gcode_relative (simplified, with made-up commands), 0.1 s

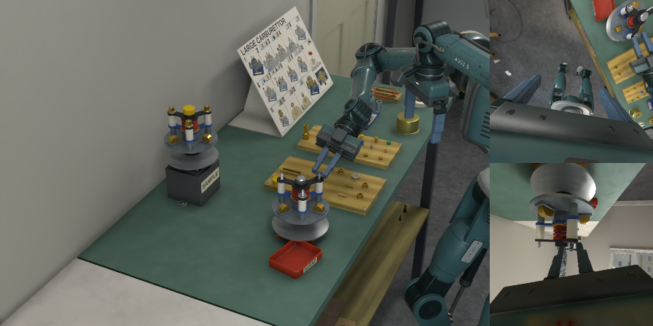R 481 -135 168, 72 55 -43, -68 69 -24, 20. L 340 93 393, 0 0 -100, 0 -100 0, 110. Base. Camera 1136 1393 1198, -24 -82 -52, -96 29 -2

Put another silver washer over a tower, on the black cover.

T1 G91 G1 X0.0 Y0.0 Z0.0 A0.0 B0.0 C0.0 S34.8
